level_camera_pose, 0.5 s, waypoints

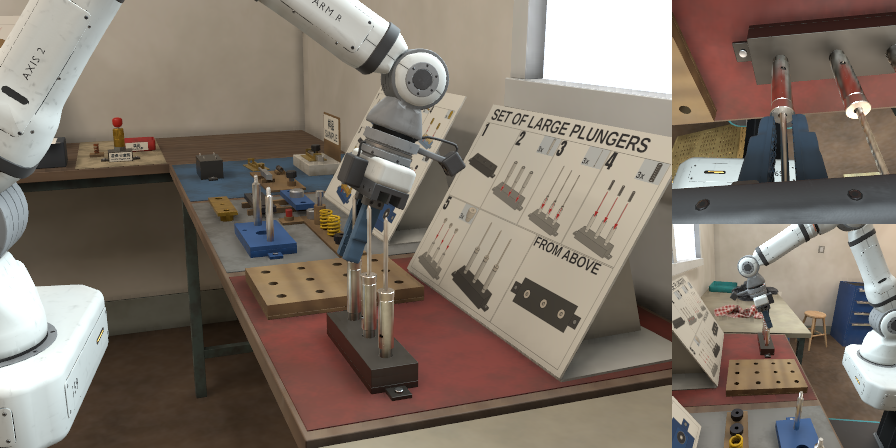R 14 275 898, -36 93 -11, 29 0 -96, 13. Camera 392, 0 26 97, 100 2 0
R503569474464593489529500404013

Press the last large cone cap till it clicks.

R503568474464593489529500404026
